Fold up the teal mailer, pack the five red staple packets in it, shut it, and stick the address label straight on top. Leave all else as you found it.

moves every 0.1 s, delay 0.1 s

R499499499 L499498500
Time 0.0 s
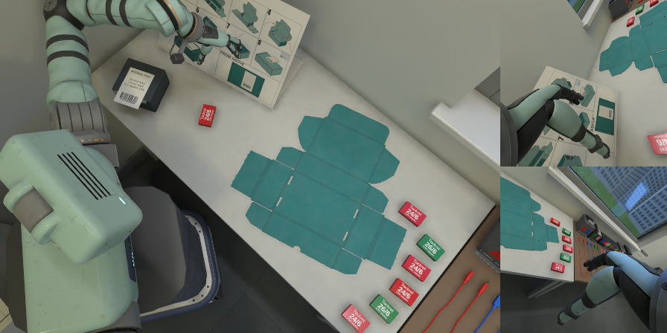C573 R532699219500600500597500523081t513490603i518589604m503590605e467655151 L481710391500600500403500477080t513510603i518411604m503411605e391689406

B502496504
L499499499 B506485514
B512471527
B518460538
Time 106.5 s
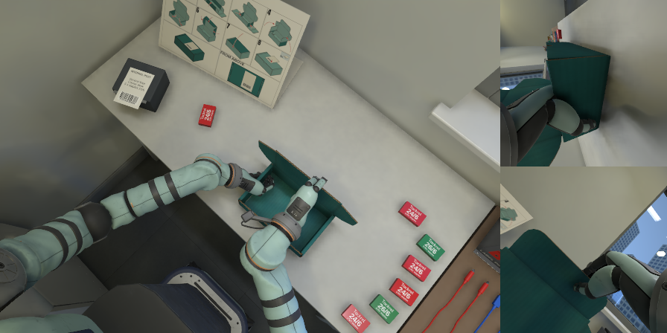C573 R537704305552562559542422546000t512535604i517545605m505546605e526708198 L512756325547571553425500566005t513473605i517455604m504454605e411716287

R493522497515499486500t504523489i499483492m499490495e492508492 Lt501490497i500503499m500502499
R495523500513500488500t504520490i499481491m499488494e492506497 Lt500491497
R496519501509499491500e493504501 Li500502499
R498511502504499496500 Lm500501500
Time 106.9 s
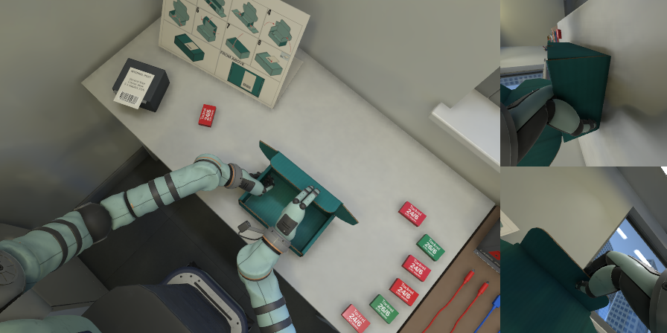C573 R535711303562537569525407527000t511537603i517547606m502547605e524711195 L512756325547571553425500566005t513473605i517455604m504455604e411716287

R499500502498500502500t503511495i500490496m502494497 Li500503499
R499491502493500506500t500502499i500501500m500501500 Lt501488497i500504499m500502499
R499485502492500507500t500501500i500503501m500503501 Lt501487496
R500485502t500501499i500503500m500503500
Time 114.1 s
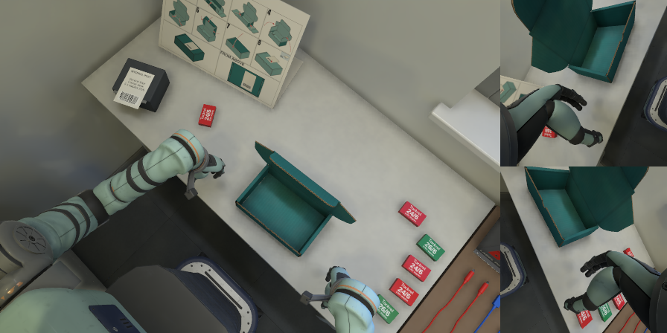C573 R547730251483590461535543583054t512506605i518573606m503573605e549704178 L473732319464592483418460459053t512493605i518427605m503427605e410718296

hold
hold
hold
R500498500 L500498500
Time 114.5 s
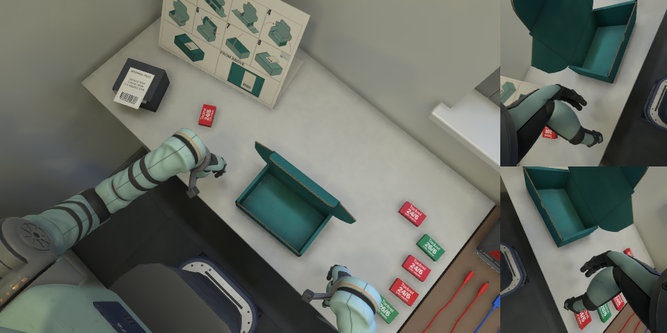C573 R547730250483591461535542583054t512506605i518573606m503573605e549704178 L473731318464592483418461459053t512493605i518427605m503427605e409718296

R500498501e504501502 L501498501e502502505
Re508503502 Le501505510
Re512505503 Le499507517
Re514505503 Le497506523
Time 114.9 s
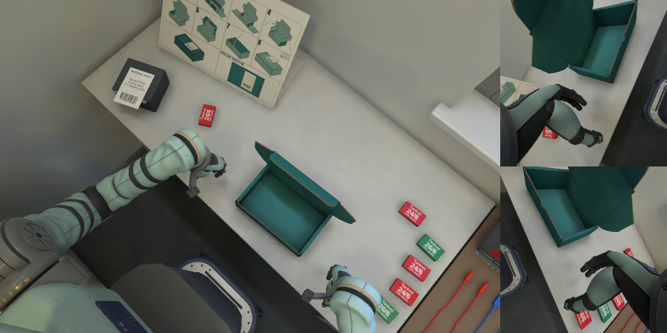C573 R547730251483591461535542583054t512506605i518573606m503573605e552705179 L473732319464592483418460459053t512493605i518427605m503427605e410720300

Re516505504 Le496504528
Re517504504 Le496502530
R500498500e516503504 Le496500529
Re513502504 L499498500e497499524
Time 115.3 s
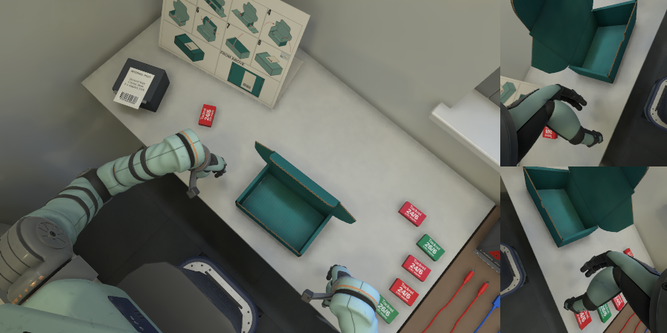C573 R547730251483591461535542584054t512506605i518573606m503573605e558707180 L473732319464592484418461459053t512493605i518427605m503427605e408721312

R499499499e509502503 L499499499e499500516
Re505501502 Le500500509
hold
hold
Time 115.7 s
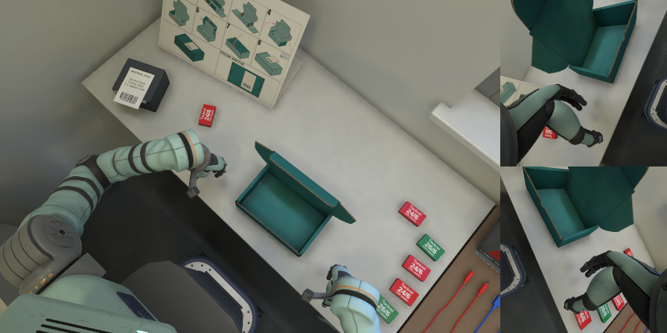C573 R547730251483591461535542583054t512506605i518573606m503573605e561707181 L473732319464592483418460459053t512493605i518427605m503427605e407720317

hold
hold
R522501481505506497500 L497500531500505497500e497502498
R544503463510511493500e475520448 L495500562500511494500e493499501
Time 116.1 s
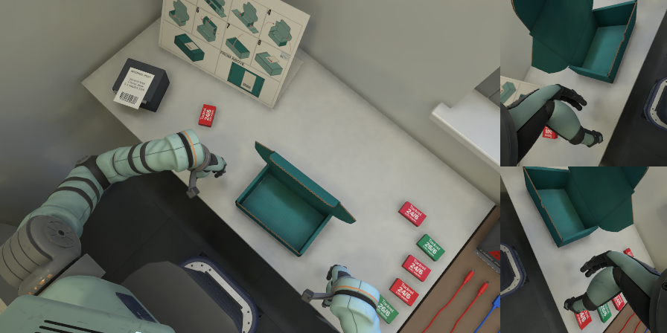C573 R551730248483592464539539583054t512506605i518573606m503573605e560709176 L473732324465592484416462462053t512493605i518427605m503427605e406721316

R545508459512513492500e464526449 L494500568501513492500e501500500
R537512465512513491500e459527460 L494500565502513491500e512503498
R525516475511513490500e457528473 L494502560502513492500e518502499
R514520485511513490500 L495504553502513492500
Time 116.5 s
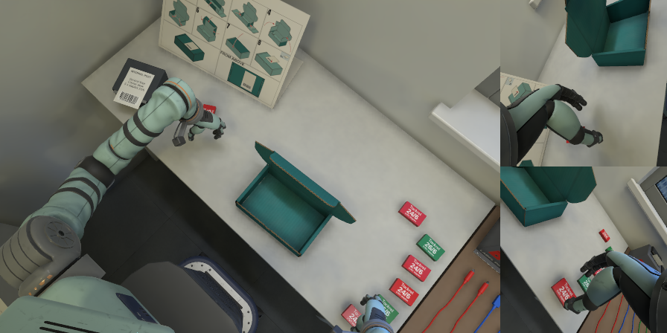C573 R567736234490598485558518579054t512506605i518573606m503573605e543720158 L471733353474596490406473479053t512493605i518427605m503427605e409720317

R506527492511513491500 L496505545502513492500
R501530496511513492500 L496506537502513492500
R499520498507508494500 L496506528502513492500
L497507520502513492500
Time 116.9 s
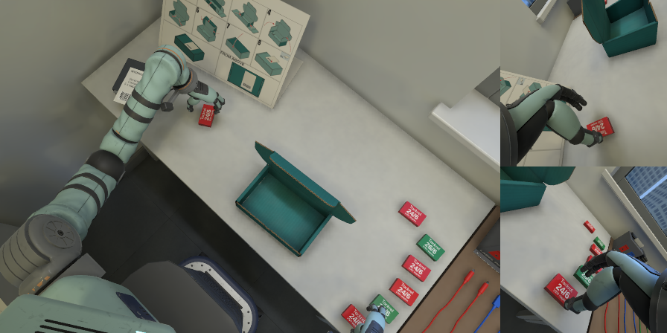C573 R569747232499600500572501570054t512506605i518573606m503573605e525729153 L469736370485599495401485498053t512493605i518427605m503427605e415718320

L498508512502513492500
L498511506502512492500
L498520502502512492500e506506494
L498527499501512493500e507507492
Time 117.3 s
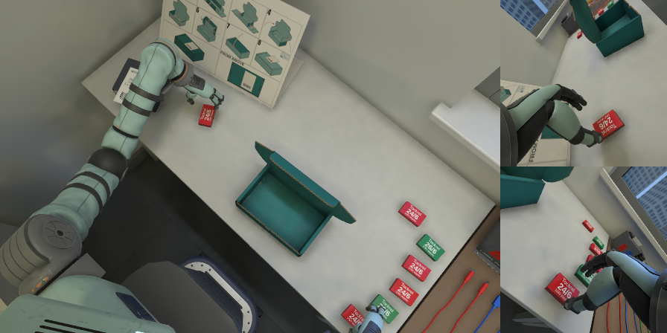C573 R569747233500600500572500569054t512506605i518573606m503573605e525729153 L469742374497600499401497517053t512493605i518427605m503427605e416718319

L499518498501507496500
L500505499501502499500
hold
hold
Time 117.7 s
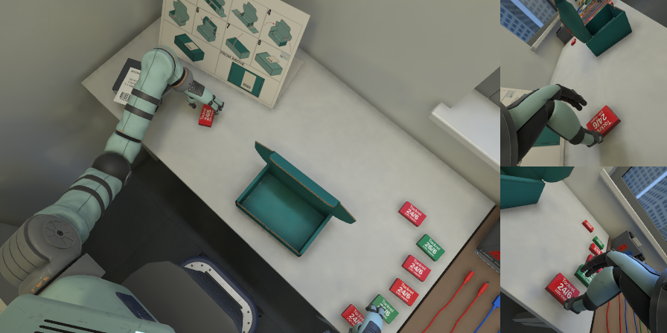C573 R569747232500600500572500569054t512506605i518573606m503573605e525729153 L469747373500600500403500523053t512493605i518427605m503427605e417719318

hold
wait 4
R499515499 L500514499
R499530499500501500500 L500529499
R499527499 L500526499
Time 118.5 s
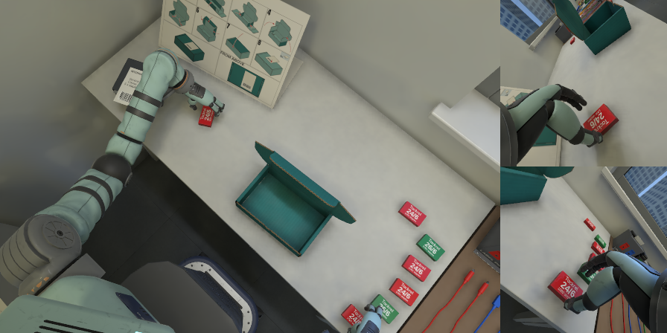C573 R569754232500600500572500569054t512506605i518573606m503573605e522730152 L469754373500600500403500523053t512493605i518427605m503427605e418720317

R499516499 L500516499
R499507499 L500507499
hold
L499498499
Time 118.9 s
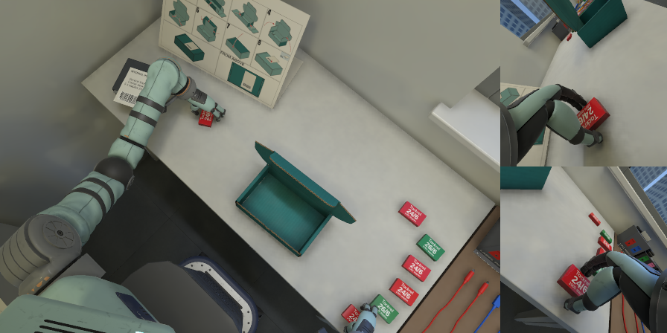C573 R569759232500600500573500569054t512506605i518573606m503573605e520730152 L470759373500600500403500523053t512493605i518427605m503427605e419721316

Rt500502500i500498500m500497500 Lt501496500i500502500m500503500
Rt500508500i500493500m500492500 Lt501491500i500508500m500508500
Rt500511500i500489500m500488500 Lt500487500i500511500m500512500
Rt500511500i500489500m500488500 Lt500488500i500512500m500512500
Rt500510500i500489500m500493500 Lt500499500i500503500m500502500
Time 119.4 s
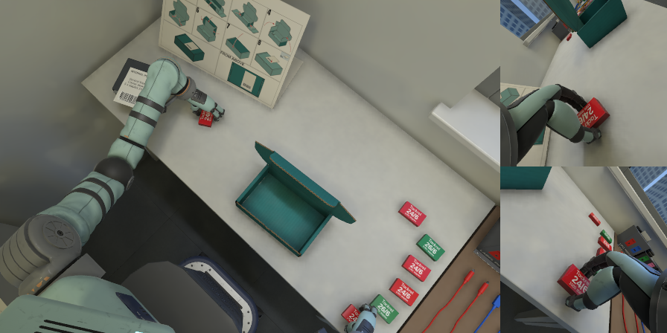C573 R569759232500600500573500569038t512514605i518565606m503564605e520730152 L470759373500600500403500523036t513485605i518436606m503436606e418721316

Rt500499500i500499500m500499500 Lt500496499i500502499m500500499
Rt501505499i500497499m501499499 Lt501490498i500504499m500501499
Rt501511498i500494498m501497499 Lt501487497i500506498m500503498
R500498499t501515497i500491498m500496499 L500497499i500507499
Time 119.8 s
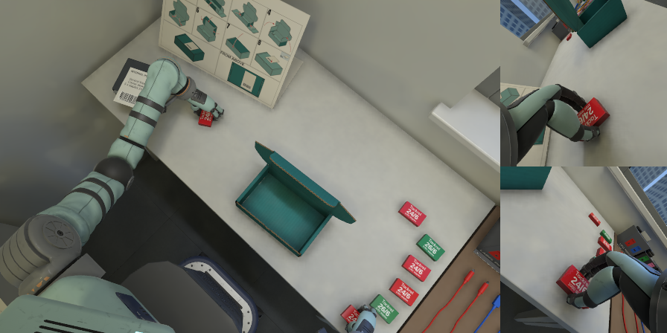C573 R569759232500600500573500569035t513514605i518562606m503562605e520730152 L470759373500600500403500523034t513483604i518437605m503436605e418721316

R500492500 L500491499t501487498i500510499m500506499
R499483500t501515497i499490498m500493498 L499483499
R499471499 L499471499
R500464499 L500464499t501487497e500494507
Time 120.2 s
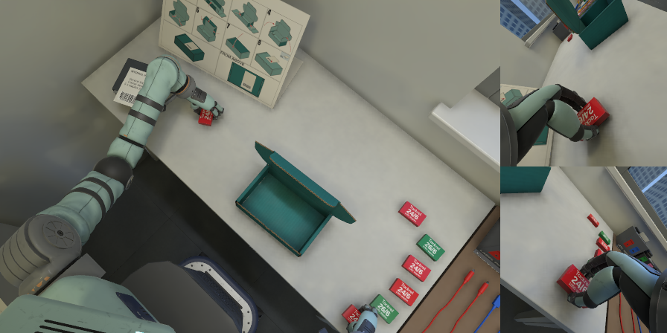C573 R569754232500600500573500569033t513516605i518561605m503561605e522729152 L470754373500600500403500523033t513483605i518438606m503437605e417720317

R500475499 L500475500
R500490499 L499490500
hold
hold
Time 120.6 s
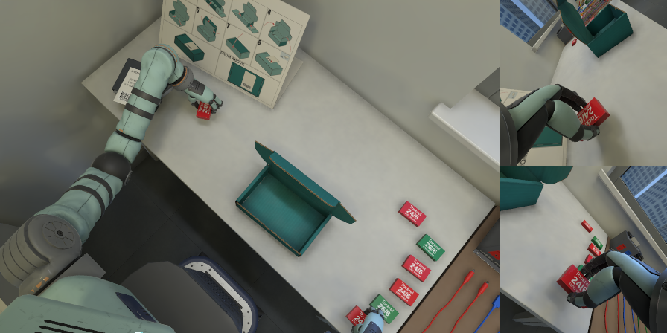C573 R569746232500600500573500569033t513516605i517561605m503561605e525729153 L470746373500600500403500523033t513483604i518438606m503438605e417719318

R491489514500499500500
R482479528500498500500
R478476536500497500500
R476479539500497500500e507509546
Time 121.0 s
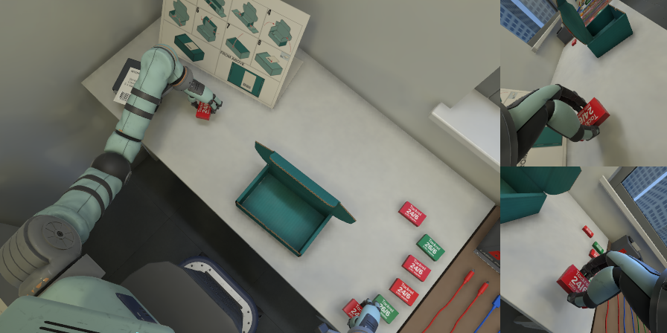C573 R564740240500600500571500570033t513516605i517561605m503561605e529731164 L470746373500600500403500523033t513483604i518438606m503438605e417719318

R475482541500497500500e502508550
R473484542501497500500e500506551
R472489543501497500500e497503549
R473494544500497500500e495501546
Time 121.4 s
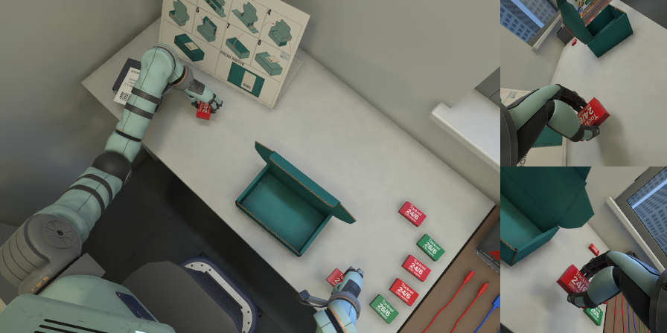C573 R553733259500600500568500573033t513516605i517561605m503561605e529734186 L469746373500600500403500523033t513483604i518438606m503438605e417719318

R473497546500497500500e495497543
R472500546501497500500e503492536
R474502543e512488530
R476505538501498501500e518485526
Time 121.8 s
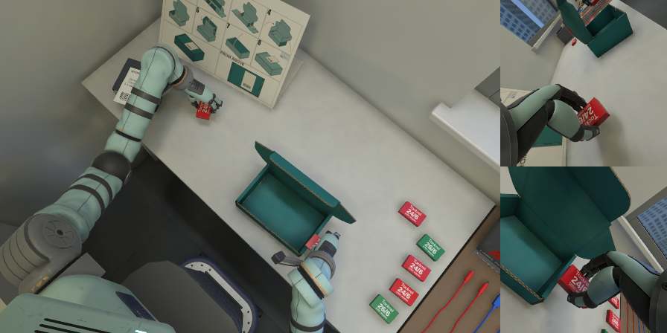C573 R541733280501600499565500576033t513516605i517561605m503561605e529731203 L469746374500600500403500523033t513483604i518438606m503438605e417719318

R478513532e513488520
R482521526e504493513
R489527516e502498503
R495531506 L500496495
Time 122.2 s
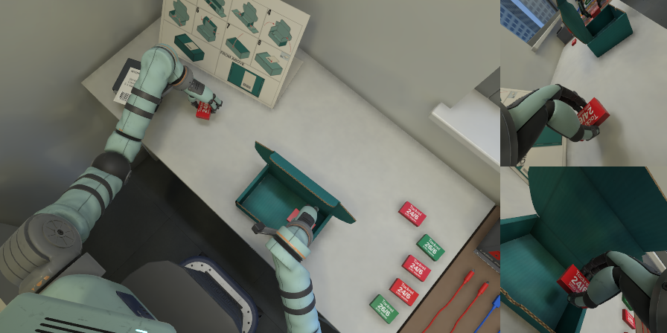C573 R532740294500600499564500577033t513516605i517561605m503561605e532728210 L469746374500600500403500523033t513483604i518438606m503438605e417719318

R500531501 L500489478
R501527499e499503491 L500480461
R501522498 L500477452
R500518498 L502477449499499500500
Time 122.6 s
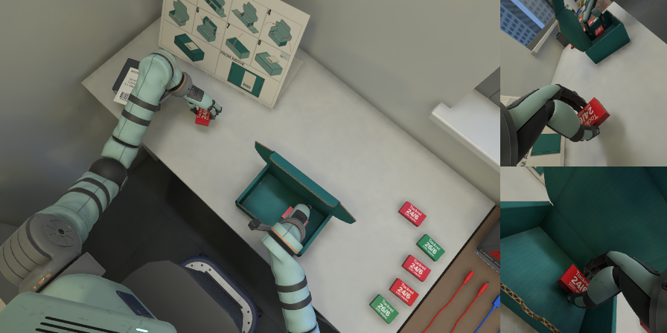C573 R531754295500600500564500577033t513516605i517561605m503561605e532729206 L470741363500600501403500523033t513483604i518438606m503438605e411724312

R500510498 L506478449499493500500e485512483
R500502499t500511498i500493499m500496499 L509479450499487500500e491513481
Rt500504500i500498500m500498500 L513481450499484500500e495511482
Rt500499500i500501500m500501500 L517483451499484499500e500509484
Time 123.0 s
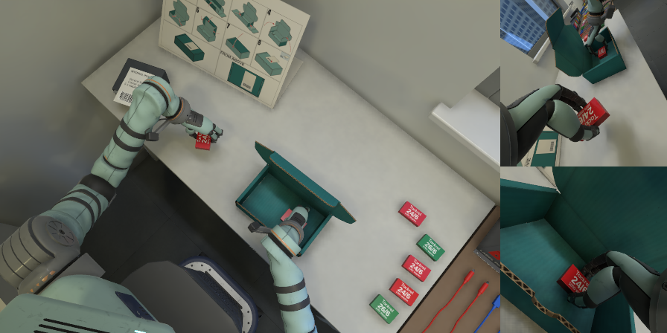C573 R531758295500600500564500577033t513515605i518561605m503561605e532729205 L472732341500600501400499509033t513483604i518438606m503438605e406729304

Rt500499500i500501500m500501500 L521484452499484499500e508507487
R500495499t500501500i500499500m500500499 L524486453499484500500e516506491
R500475498t500501500i500500499m500500499 L529487453498485502500e524502497
R500454497t500497500i500504500m500504500 L533488453497485502500e532498501
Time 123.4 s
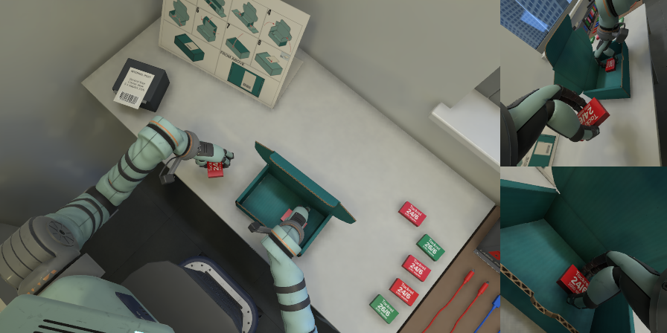C573 R531756295500600500564500577036t513513605i518562606m503562605e532729206 L482726320499600500401499485033t513483604i518438606m503438605e412732300

R505448489t500491499i500511499m500511500e499497509 L534489454499484500500e536500494
R512453480t500490499i500510500e505497502 L534491456501483498500e538502486
R524468470500501499500t500495500i500506500m500506500e512498488 L534493462501482498500e535496495
R535483463 L535498471500483498500e531488509
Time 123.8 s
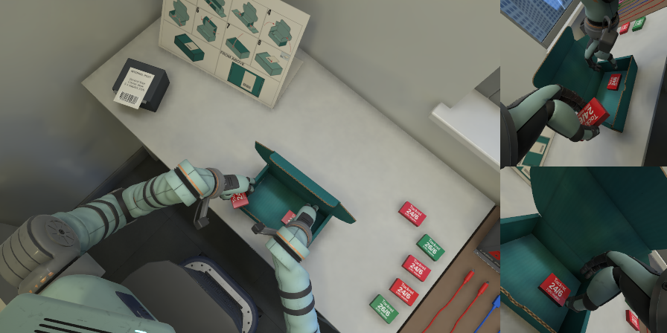C573 R535736289499600501564500577054t513506604i518572605m503572605e534728205 L498723301499600500408499461033t513483604i518438606m503438605e428731298

R544492459499501500500t500501500 L539507485500484499500e527482519
R547495458 L543515497500484500500e526482517
R541497464 L543521503499483499500e525481515
R535498474500501500500 L539524504499484499500e524480514
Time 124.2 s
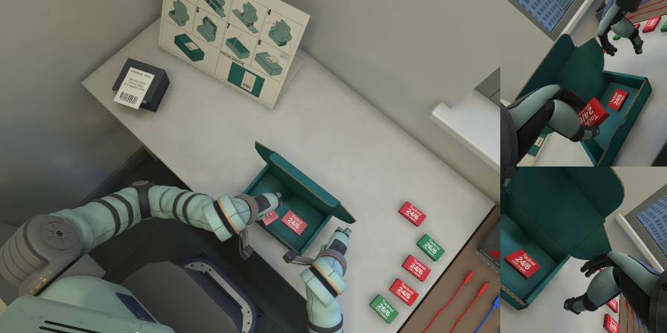C573 R554733272500600500565500576054t512506604i518573605m503573605e542726188 L516727296499600500421500439033t513483604i518438606m503438605e441723304

R536498494 L533525500499485499500e523480511
R540498514499501499500 L526525496499486499500e521483507
R546498530 L517526497500492499500e513490504
R550498538500501499500 L510527498e504496502
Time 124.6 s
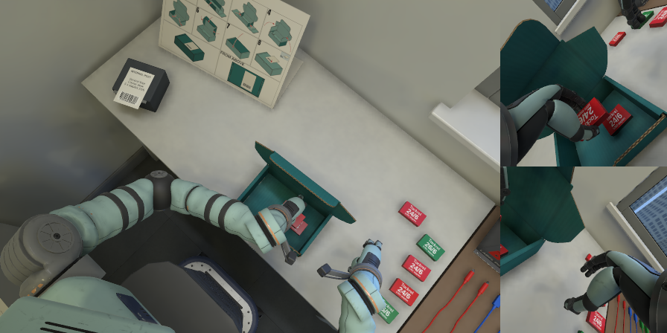C573 R572733272500600499565501576054t512506604i518573605m503573605e550720191 L530739295499600500436500423033t513483604i518438606m503438605e449717306

R548499537 L504525500e498499501
R544502532 L500522500499500499500e496501502
R539508527 L499519500e497501502
R537513525 L499516500
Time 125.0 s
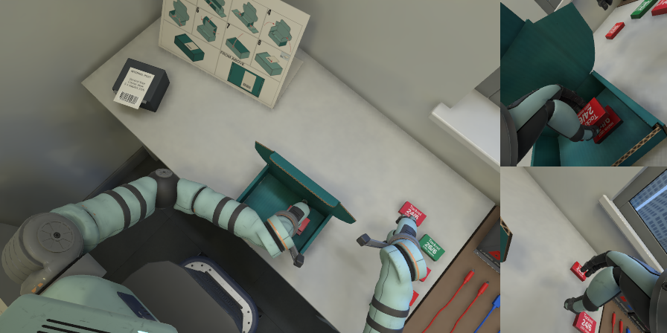C573 R593734287499600499566501575054t512506604i518573605m503573605e556711204 L532750295500600500436500423033t513483604i518438606m503438605e448717307

R535516524501500499500 L499508500
R532518522 Lt500490498i499507498m501504499
R528520520 Lt500497500i500502500m500501500
R524520517 Lt500501500i500499500m500499500
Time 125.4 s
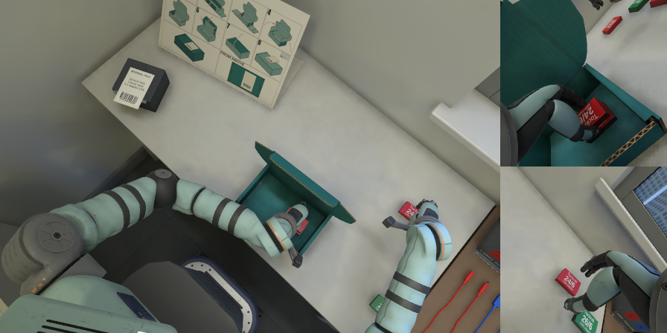C573 R609742297499600500566501575054t512506604i518573605m503573605e557702217 L532754295500600500436500423033t513484604i518438605m503438605e448718307

R513512509 Lt500501500i500498500m500498500
Lt500501500i500498500m500498500
R498499500 Lt500502500i500498500m500498500
Lt500505500i500494500m500495500
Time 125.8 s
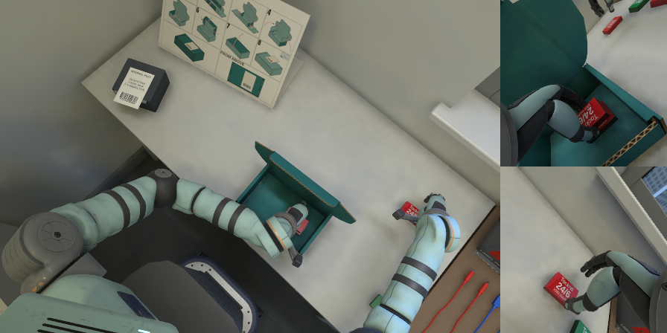C573 R614747300500600500566500575054t512506604i518573605m503573605e557698222 L532754295500600500436500423037t513486605i518435606m503435605e448718307

Lt500505500
hold
Li500499500
R497497500
